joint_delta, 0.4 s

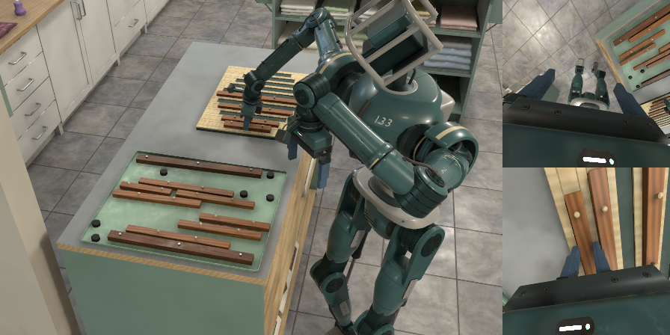R joints 72 120 -113 108 71 -46 40, 147 -619 37, 5 -21 -98, -68 -72 12, 25. L joints 115 31 -74 94 -64 115 -108, 398 124 446, 0 0 -100, 0 -100 0, 110. Torso joints 481. Base. Camera 1014 972 1297, -38 -68 -63, -87 49 -1

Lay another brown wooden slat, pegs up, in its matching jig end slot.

R526523472475595554401475 L500499500498500501499500 B500500500
